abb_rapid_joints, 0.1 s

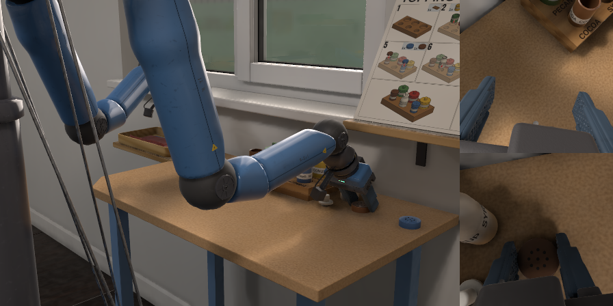R joints 3 9 93 2 -64 -3, 627 -236 21, 61 0 -79, 0 -100 0, 44. L joints 23 19 97 38 -103 -64, 580 279 122, 36 -50 -79, -82 -58 0, 88. Torso joints 620. Base. Camera -406 -889 447, 66 70 -25, 73 -69 -1
T_ROB_R: MoveAbsJ [2.8,8.8,92.6,1.9,-63.6,-3.1], vmax, fine, tool0;
T_ROB_R: g_MoveTo 43.8;
T_ROB_L: MoveAbsJ [22.6,19.0,96.8,38.0,-102.6,-64.4], vmax, fine, tool0;
T_ROB_L: g_MoveTo 88.3;
Set_torso [619.8];
Set_base [0.0,0.0,0.0];

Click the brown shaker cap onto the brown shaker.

T_ROB_R: MoveAbsJ [2.4,6.0,98.8,1.6,-67.0,-2.6], vmax, fine, tool0;
T_ROB_R: g_MoveTo 33.8;
T_ROB_L: MoveAbsJ [22.7,18.9,97.0,38.0,-102.6,-64.4], vmax, fine, tool0;
